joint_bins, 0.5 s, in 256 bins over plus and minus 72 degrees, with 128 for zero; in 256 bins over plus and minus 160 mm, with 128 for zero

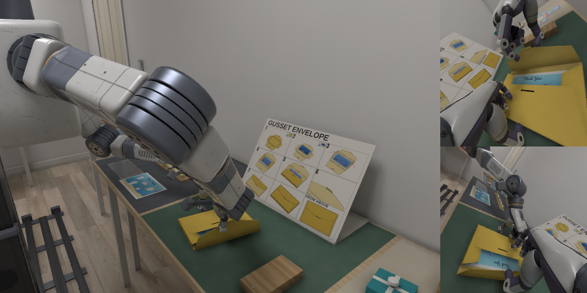R joints 64 77 -113 101 2 24 51, 409 -291 77, 16 30 -94, 46 82 34, 37, tips 15 12 113, 15 83 114, 6 44 75, -9 40 66, -21 39 60. L joints 29 -2 -61 74 24 -47 0, 468 -184 13, 5 -9 -99, -52 85 -10, 38, tips 15 -11 113, 16 -83 114, 6 -44 74, -10 -40 66, -21 -39 60. Torso joints 809. Base. Camera -2 -882 547, 54 77 -34, 81 -58 -2

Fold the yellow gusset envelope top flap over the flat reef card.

130 128 126 115 121 146 130 79 129 127 128 130 116 123 128 128 128 128 128 128 128 128 128 128 128 128 128 128 128 128 97 129 127 128 127 128 128 128 128 128 128 128 128 128 128 128 128 128 128 128
